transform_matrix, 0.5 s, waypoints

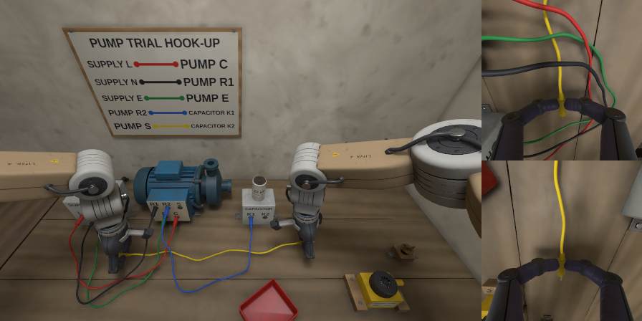R 420 -179 811, 2 -15 -99, 100 8 1, 5, tips 0 -11 129, 0 10 130. L 384 316 811, -1 15 -99, -100 -6 0, 5, tips 0 11 129, 0 -10 130. Base. Head 0 40. Camera 104 0 1391, 76 0 -65, 0 -100 0
right matrix: -0.074 0.997 0.017 0.420 0.986 0.076 -0.147 -0.179 -0.148 0.006 -0.989 0.811; gripper: 0.005; thumb: 0.000 -0.011 0.129; index: 0.000 0.010 0.130
left matrix: 0.063 -0.998 -0.007 0.384 -0.986 -0.064 0.151 0.316 -0.151 -0.003 -0.989 0.811; gripper: 0.005; thumb: 0.000 0.011 0.129; index: 0.000 -0.010 0.130
base: 0.000 0.000 0.000
head: -0.001 0.699

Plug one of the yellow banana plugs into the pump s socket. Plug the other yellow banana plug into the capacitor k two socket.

right matrix: -0.370 0.926 0.074 0.407 0.917 0.376 -0.130 -0.154 -0.148 0.019 -0.989 0.886; gripper: 0.000; thumb: 0.000 0.001 0.122; index: 0.000 -0.007 0.118
left matrix: -0.279 -0.960 0.009 0.385 -0.950 0.277 0.147 0.286 -0.143 0.032 -0.989 0.886; gripper: 0.000; thumb: 0.000 -0.004 0.119; index: 0.000 0.013 0.114
